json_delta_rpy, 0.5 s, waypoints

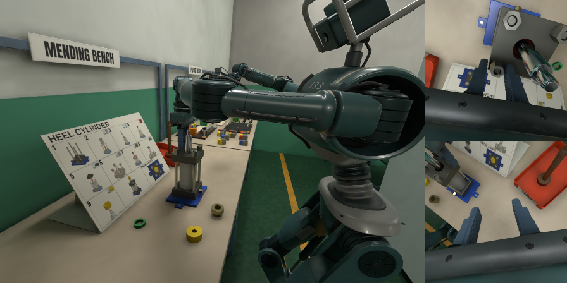R 468 -241 309, 45 45 -77, 71 -71 0, 49. L 524 -3 191, 0 1 -100, -1 100 1, 27. Base. Camera 255 674 430, 22 -93 -30, -97 -24 5

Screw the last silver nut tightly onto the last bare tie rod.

{"right": {"position": {"x": 0.7, "y": -0.4, "z": -0.3}, "rotation": {"roll": 0.0, "pitch": -0.4, "yaw": 0.0}}, "left": {"position": {"x": -0.1, "y": 0.3, "z": 0.8}, "rotation": {"roll": -0.4, "pitch": -0.4, "yaw": 64.1}}, "base": {"forward": -0.5, "left": 0.2, "turn_left": 0.0}}
